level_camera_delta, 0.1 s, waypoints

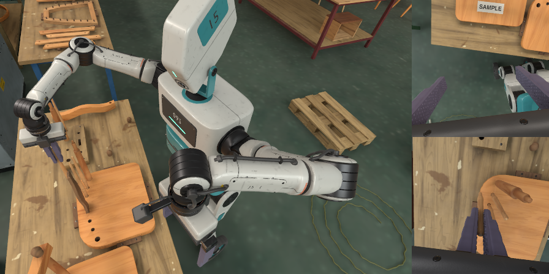R -494 830 589, 0 100 2, 93 0 38, 9. L 5 592 224, 0 100 0, -62 0 78, 128. Base. Camera 1111, 7 74 67, 100 -9 0

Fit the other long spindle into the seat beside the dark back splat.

R536500404498500500491 L500500499500500500500 B500500500
